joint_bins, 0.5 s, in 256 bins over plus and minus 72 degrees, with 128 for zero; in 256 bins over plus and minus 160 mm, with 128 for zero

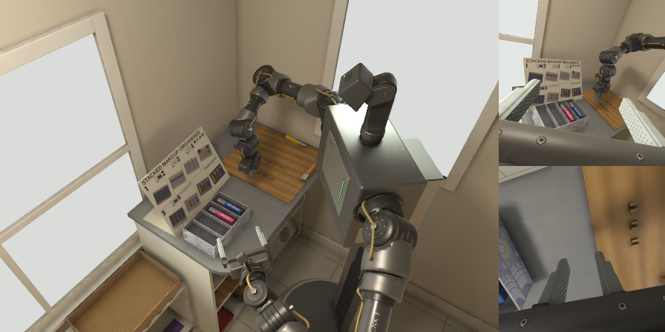R joints 70 64 -107 115 -67 -22 1, 337 -429 120, -7 -7 -99, -65 -75 10, 36. L joints 39 59 -51 128 -20 14 -111, 435 114 425, 18 -98 -7, -98 -19 8, 110. Torso joints 904. Base. Camera 479 778 1381, -8 -71 -70, -99 11 0

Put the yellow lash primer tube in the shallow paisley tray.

119 154 126 127 140 125 100 83 128 128 128 128 128 128 128 255 128 128 128 128
